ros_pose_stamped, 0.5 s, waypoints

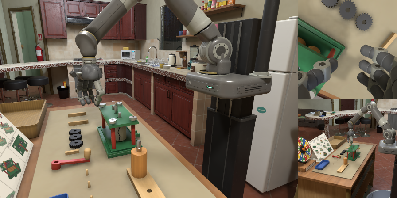R 582 -237 167, 0 0 -100, 42 -91 0, 40, tips 0 -30 175, 30 32 178, 0 33 178, -30 32 178. Base. Camera 754 646 412, -46 -85 -26, -88 47 0
pose: {position: {x: 0.5821, y: -0.2370, z: 0.1667}, orientation: {x: -0.977, y: -0.215, z: 0.000, w: 0.001}}
gripper: {position: 0.0397}
thumb: {thumb_x: 0.0000, thumb_y: -0.0302, thumb_z: 0.1746}
index: {index_x: 0.0303, index_y: 0.0323, index_z: 0.1784}
middle: {middle_x: 0.0000, middle_y: 0.0327, middle_z: 0.1781}
ring: {ring_x: -0.0303, ring_y: 0.0323, ring_z: 0.1784}
base: {forward: 0.0000, left: 0.0000, turn_left: 0.000}

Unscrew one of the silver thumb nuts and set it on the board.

pose: {position: {x: 0.5504, y: -0.2109, z: 0.1661}, orientation: {x: -0.977, y: -0.214, z: 0.000, w: 0.001}}
gripper: {position: 0.0468}
thumb: {thumb_x: 0.0000, thumb_y: -0.0378, thumb_z: 0.1763}
index: {index_x: 0.0303, index_y: 0.0326, index_z: 0.1785}
middle: {middle_x: 0.0000, middle_y: 0.0335, middle_z: 0.1777}
ring: {ring_x: -0.0303, ring_y: 0.0327, ring_z: 0.1784}
base: {forward: -0.0002, left: 0.0000, turn_left: 0.000}
